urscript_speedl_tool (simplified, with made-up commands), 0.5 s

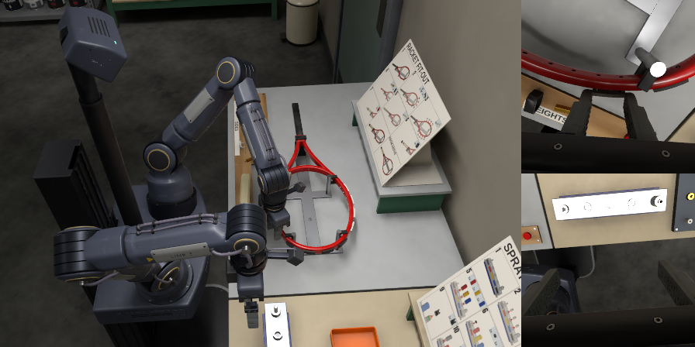R -43 886 512, 0 100 0, 5 0 -100, 110. L 7 1152 880, -1 100 0, 43 0 -90, 35. Base. Camera 1231, -2 72 70, 100 3 0

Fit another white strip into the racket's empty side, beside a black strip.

right: speedl(in_tool([0.000, 0.000, 0.000, 0.00, 0.00, 0.00]), a=5)
right: rq_move(0)
left: speedl(in_tool([0.007, 0.000, 0.000, 0.00, 0.00, 0.00]), a=5)
left: rq_move(255)
set_base([0.000, 0.000, 0.000])
